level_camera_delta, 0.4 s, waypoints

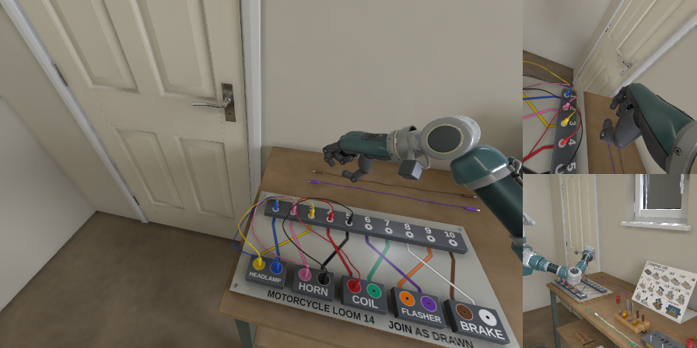R 182 373 400, -22 96 17, -73 -28 62, 11, tips 18 29 106, 17 66 108, 6 43 74, -10 40 66, -21 39 60. Base. Camera 1391, 0 69 72, 100 0 0

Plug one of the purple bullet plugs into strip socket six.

R505501548475545516501t500500501i500499500m500500500r500500500l500500500 B500500500
